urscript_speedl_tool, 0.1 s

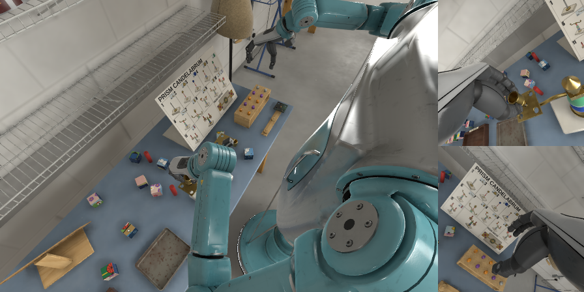R 140 513 719, 0 100 0, -86 0 52, 72, tips 15 3 124, 24 90 125, 6 90 125. L -112 611 294, 0 100 0, 94 0 -33, 19, tips 15 -30 124, 23 -65 125, 7 -62 125. Base. Camera 875, -2 83 56, 100 3 0

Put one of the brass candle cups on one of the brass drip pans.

speedl(in_tool([0.000, 0.000, 0.000, 0.00, 0.00, 0.00]), a=5) # right
rq_move(63) # right
set_thumb([0.000, 0.000, 0.000]) # right
set_index([0.000, 0.000, 0.000]) # right
set_middle([0.000, 0.000, 0.000]) # right
speedl(in_tool([-0.002, 0.000, 0.018, 0.00, 0.00, 0.00]), a=5) # left
rq_move(243) # left
set_thumb([0.000, 0.000, 0.000]) # left
set_index([0.000, 0.000, 0.000]) # left
set_middle([0.000, 0.000, 0.000]) # left
set_base([0.000, 0.000, 0.00])
